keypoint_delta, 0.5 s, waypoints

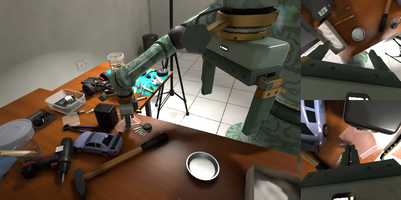R -130 469 505, -6 100 -2, -18 1 98, 4. L 120 188 238, 0 100 0, -28 0 96, 110. Camera 495, -5 57 82, 100 8 0

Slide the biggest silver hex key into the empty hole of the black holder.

R503509500500500505501500496 L500500500
